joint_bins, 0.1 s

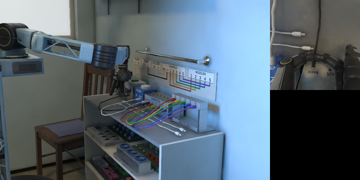R joints 53 99 85 107 80 -88 144, 691 -18 38, 0 0 -100, -2 100 0, 0, tips 0 -11 158, 30 106 171, 0 7 160, -30 95 176. Torso joints 540. Camera -270 -1702 491, 52 83 -21, 85 -53 0

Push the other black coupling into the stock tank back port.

128 128 128 128 128 128 128 0 128 130 127 128 129 128 128 126 126 128 128 128 128
